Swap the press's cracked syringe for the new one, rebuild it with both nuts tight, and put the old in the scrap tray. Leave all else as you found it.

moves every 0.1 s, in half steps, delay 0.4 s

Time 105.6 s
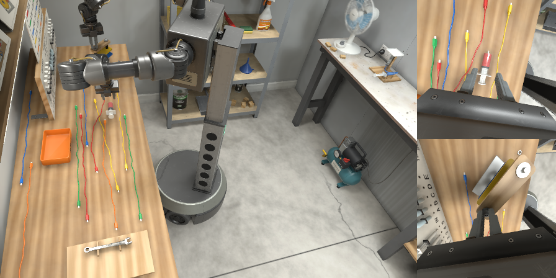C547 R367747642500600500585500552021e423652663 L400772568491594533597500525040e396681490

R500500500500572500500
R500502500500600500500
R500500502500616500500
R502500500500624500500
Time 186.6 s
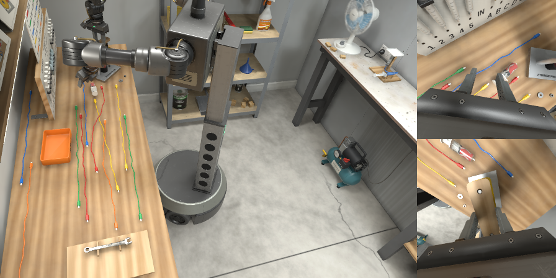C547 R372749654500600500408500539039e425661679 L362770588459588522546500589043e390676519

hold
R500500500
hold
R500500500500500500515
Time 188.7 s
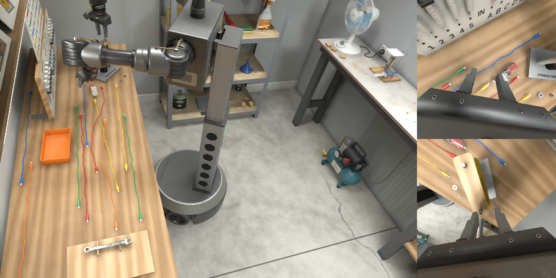C547 R374743672500600500411500545036e431656692 L362770588459588522546500589043e390677519

R505600544502510500500
R503610522502510500500
R501610508500510502500e489570491
R500604502500510502500e489566489
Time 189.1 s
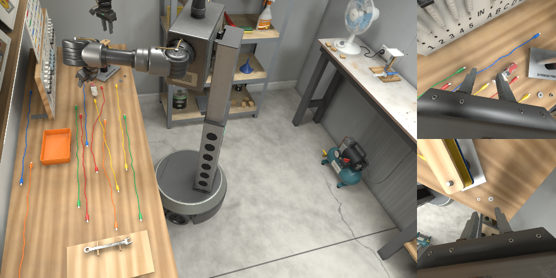C547 R376750690500600500414500551036e434661699 L362770588459588522546500589043e390677519

R500594500500510502500
R502572500500508500500
R498540500
R500518500
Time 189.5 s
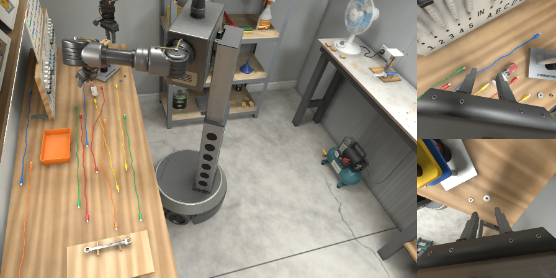C547 R377774697500600500418500558036e432679699 L362769588459588522546500589043e390676519

hold
hold
hold
R500510500
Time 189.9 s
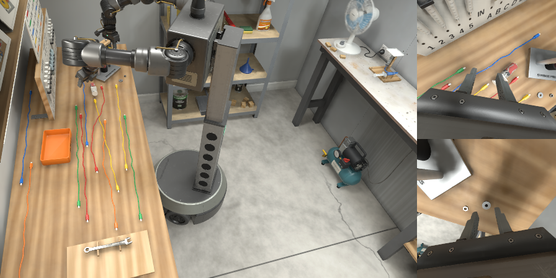C547 R377787697500600500421500561036e431687697 L362770588459588522546500589043e390677519

R500522500
R500536498
R500542498e496542484
R502540500e501540488
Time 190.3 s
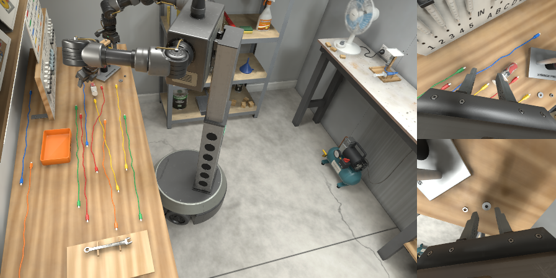C547 R376787697500600500421500561036e431688697 L362770588459588522546500589043e390677519

R502528502
R500516500
hold
hold
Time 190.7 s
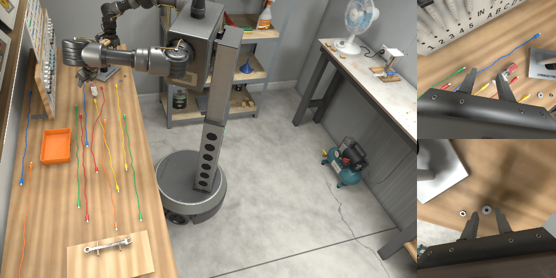C547 R376794697500600500421500561036e431693694 L362770588459588522546500589043e390677519

hold
R500500500500500500480
hold
hold
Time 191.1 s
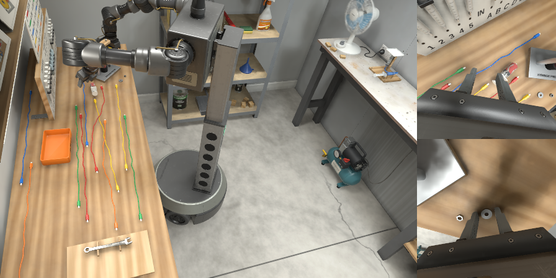C547 R377798697500600500421500561036e430697693 L362770588459588522546500589043e390677519

hold
hold
R500500500500500500492
hold
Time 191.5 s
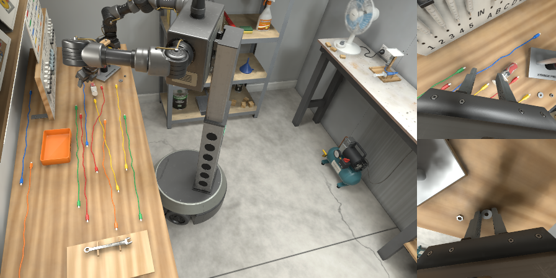C547 R377798697500600500421500561023e430697693 L362770588459588522546500589043e390677519

hold
R500486500
R500472498
R501446494500498500500
R502428486500494500500
R501406476500490500500
R500396470500488500500
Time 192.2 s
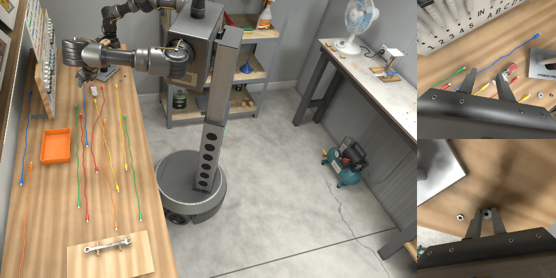C547 R376795697500600500421500561022e431695694 L362770588459588522546500589043e390677519

R500390466500488500500
R502392466500488498500
R502392464500486498500e501422492
R501394460500486498500e503422488
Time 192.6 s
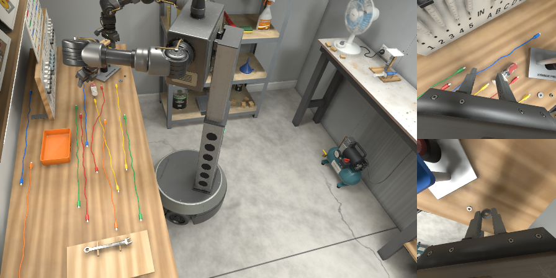C547 R377778693499600500417499556022e432681699 L362770588459588522546500589043e390677519

R502400449500488498500
R501408439500488500500e499430472
R499434428500488500500e493440463
R501458423500488500500
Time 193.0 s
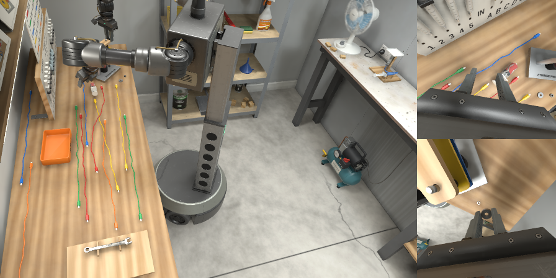C547 R377756685500600500413499549022e433666699 L362770588459588522546500589043e390676519

R503482437500492498500
R499494460
R500500480498498500500
hold
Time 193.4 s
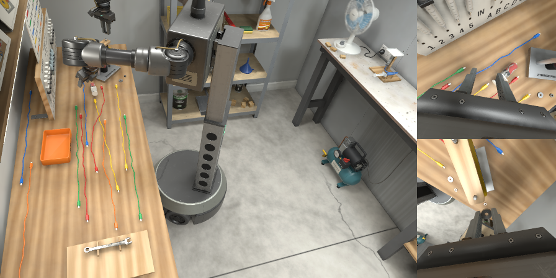C547 R377741671499600501409499541022e432654693 L362770588459588522546500589043e390676519

hold
hold
R500510500
R500522498
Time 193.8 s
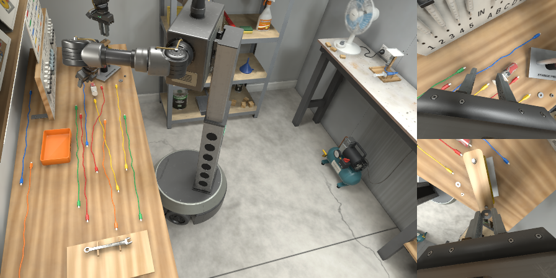C547 R377740666500600500408500539022e431654690 L362770588459588522546500589043e390676519

R500526500
R500522500
R502522502
R502524500
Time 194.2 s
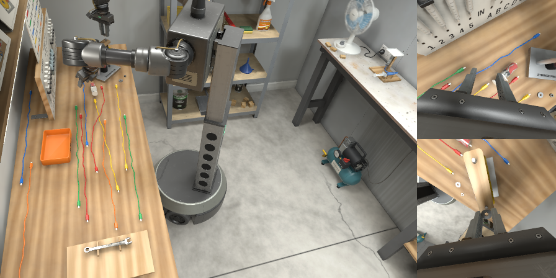C547 R377743666500600500408500539022e431655691 L362770588459588522546500589043e390676519

R502516502
hold
R500502500
R498502496
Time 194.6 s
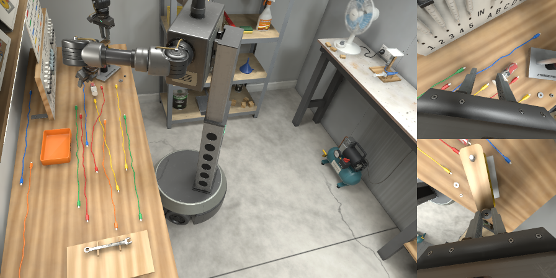C547 R377747666500600500408500539022e430657691 L362770588459588522546500589043e390676519

R498506496
R500510500
hold
hold
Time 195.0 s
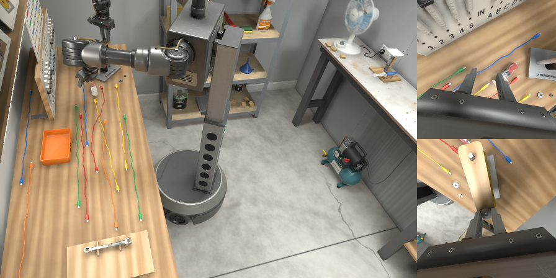C547 R377748666499600500408500539022e430659691 L362770588459588522546500589043e390676519

hold
hold
R500500500500500500513
hold
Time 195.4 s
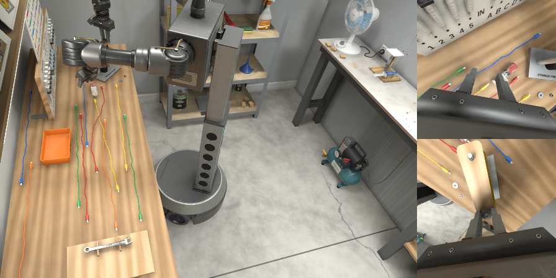C547 R377749666500600500408500539022e430660691 L362770588459588522546500589043e390676519

hold
hold
R500494500
R500480500
R503470496
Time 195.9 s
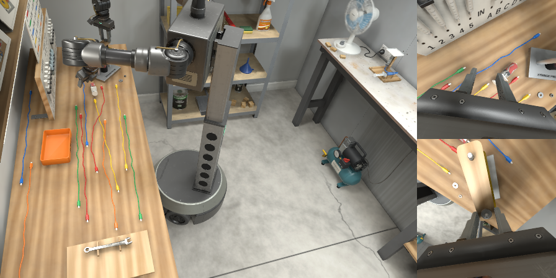C547 R377749666500600500408500539035e430660691 L362770588459588522546500589043e390676519

R509466489
R523472473
R540486451e506482501
R556500431e502488496
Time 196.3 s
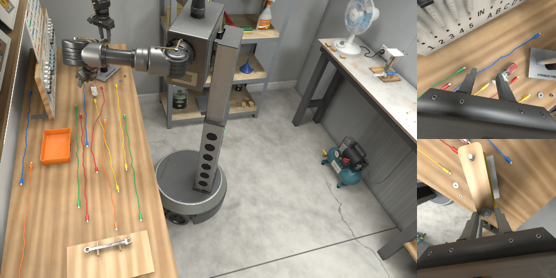C547 R377746665499600500408500539035e430658691 L362770588459588522546500589043e390676519

R565508420e499486488
R567524417e491494479
R561546422e483516474
R549572440e477542477
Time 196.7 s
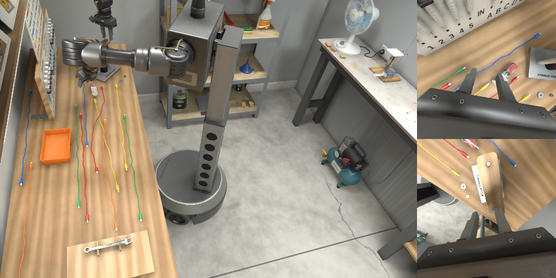C547 R385743657499600500408499539035e432654691 L362770588459588522546500589043e390677519

R531594460
R518608480
R509616491
R503610496
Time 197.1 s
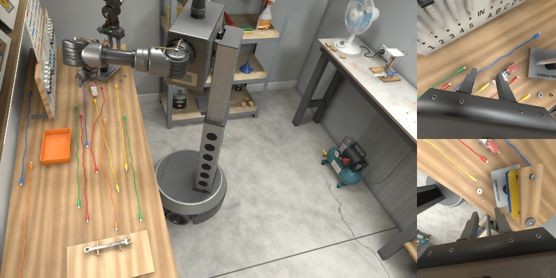C547 R398752641499600501408499539035e429657687 L362770588459588522546500589043e390676519

R502600498
R500580500
R500554502
R500530500
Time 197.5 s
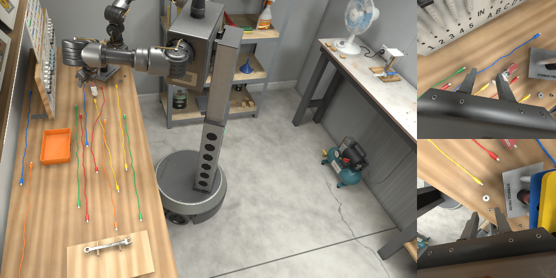C547 R400774638500600500408500539035e425674684 L362770588459588522546500589043e390676519

R500512500
hold
hold
hold
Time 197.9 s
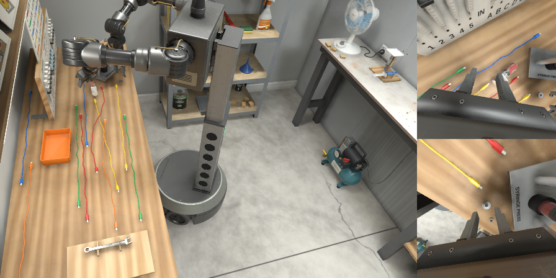C547 R400787638500600500408500539035e424682683 L362770588459588522546500589043e390676519

R500508500
R500520500
R500536500
R500544498
R500538500
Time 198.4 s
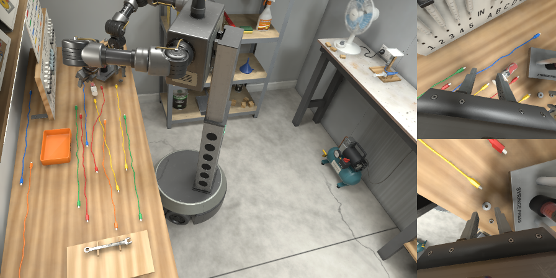C547 R400788638500600500408500539035e424684683 L362770588459588522546500589043e390676519

R502528500
R500514500500500500500
R502506500
hold
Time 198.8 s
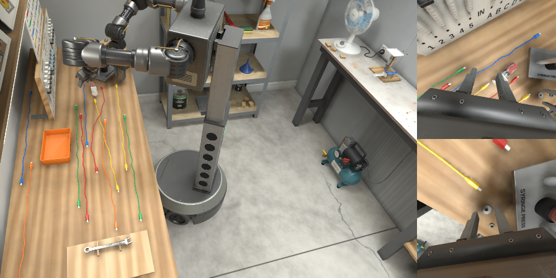C547 R400795638500600500408500539035e424690681 L362770588459588522546500589043e390676519

R500500500500500500480
hold
R500500500
hold
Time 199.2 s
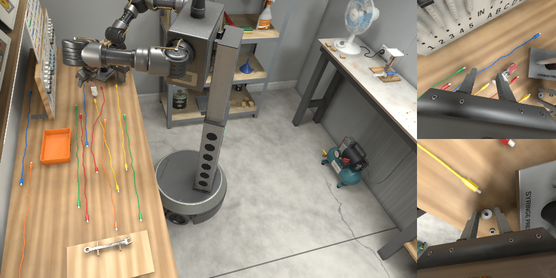C547 R400798638500600500408500539035e424692681 L362770588459588522546500589043e390676519

hold
hold
R500500500500500500492
hold
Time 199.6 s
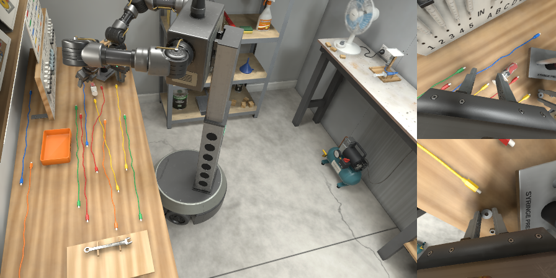C547 R400798638500600500408500539023e424692681 L362770588459588522546500589043e390676519

hold
R500486500
R500470500
R494442501
R490420501e497438506
R484398502e499422506 Le502500500
R480388502e502418504
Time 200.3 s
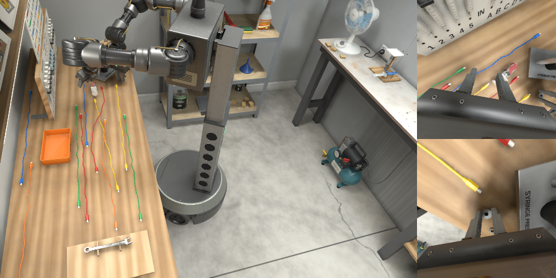C547 R400795638500600500408500539022e424690681 L362770588459588522546500589043e390676519

R478384503e507418505
R474384503e508420499
R468386504e509422495
R460390505
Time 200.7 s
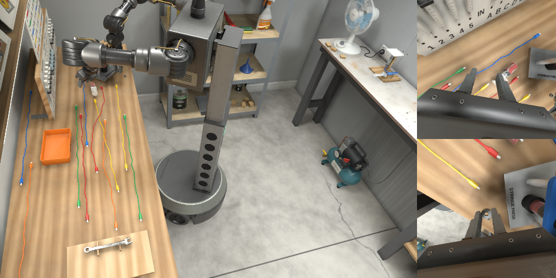C547 R397779639500600500408500539022e424679683 L362770588459588522546500589043e390677519

R444404505
R427422509
R413452511
R411476511
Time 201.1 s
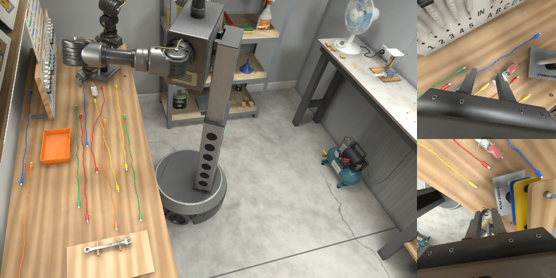C547 R390752639500600500408500539022e427659683 L362770588459588522546500589043e390676519

R429492509
R452498506
R478502503
hold
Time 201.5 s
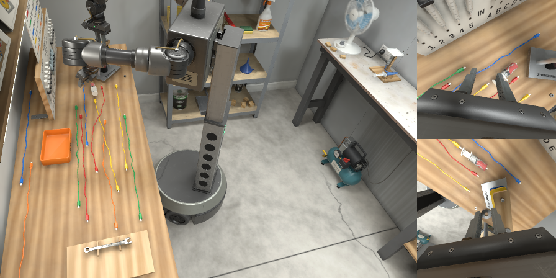C547 R376741641501600500408501539022e426654675 L362770588459588522546500589043e390676519

hold
hold
hold
hold
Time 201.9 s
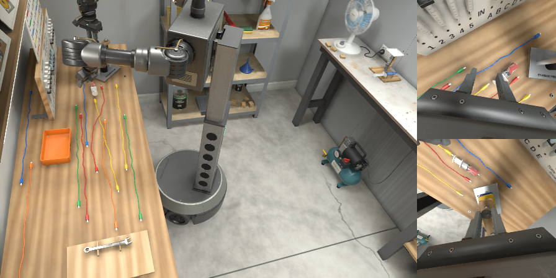C547 R367740642500600500408500539022e423656665 L362770588459588522546500589043e390676519

hold
R500500500
hold
hold
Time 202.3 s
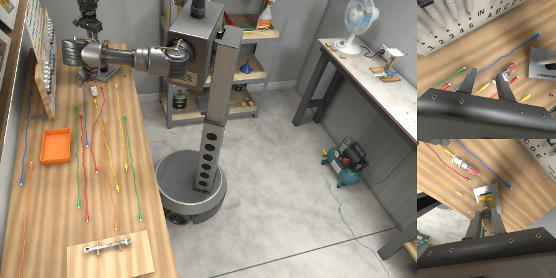C547 R367740642500600500408500539022e423656666 L362770588459588522546500589043e390676519

R500512500
R500522500
R500524500
R500520500
R500522500
R502524500
